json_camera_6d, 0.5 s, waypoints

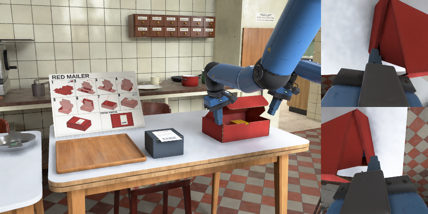R 501 22 1296, -31 91 29, 89 17 42, 0. L 241 58 1193, 17 86 47, 89 -35 30, 0. Base. Camera 1165, 0 -98 -22
{"right": {"position": [0.501, 0.022, 1.296], "rotation": [-0.334, -0.384, 0.861, 0.892, 0.168, 0.421], "gripper": 0.000}, "left": {"position": [0.241, 0.058, 1.193], "rotation": [-0.424, -0.369, 0.827, 0.889, -0.345, 0.302], "gripper": 0.000}, "base": [0.000, 0.000, 0.000]}

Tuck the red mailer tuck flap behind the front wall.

{"right": {"position": [0.511, -0.032, 1.279], "rotation": [-0.675, -0.441, 0.592, 0.689, -0.088, 0.720], "gripper": 0.040}, "left": {"position": [0.241, 0.067, 1.193], "rotation": [-0.425, -0.357, 0.832, 0.889, -0.339, 0.309], "gripper": 0.000}, "base": [0.000, 0.000, 0.000]}
